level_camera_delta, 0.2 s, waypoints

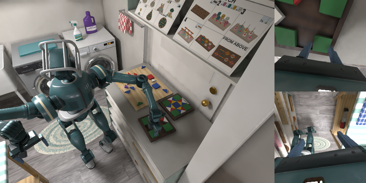R -508 785 347, 0 100 0, -70 0 -71, 110. L 121 1051 622, 0 100 0, 43 0 -90, 56. Base. Camera 1099, 0 72 70, 100 0 0

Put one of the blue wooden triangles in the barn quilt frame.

R500500500 L494483579501501500487 B500500500
